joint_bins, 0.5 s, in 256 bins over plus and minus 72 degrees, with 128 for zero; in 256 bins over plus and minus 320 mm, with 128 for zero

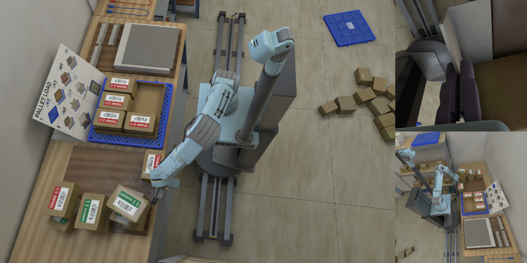R joints -81 54 -27 105 30 34 111, 307 448 45, 6 -1 -100, 100 -1 6, 2. Torso joints 592. Base. Camera 120 718 1391, 3 -39 -92, -99 -10 0

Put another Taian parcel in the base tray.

124 126 124 129 126 128 131 0 128 128 128 128
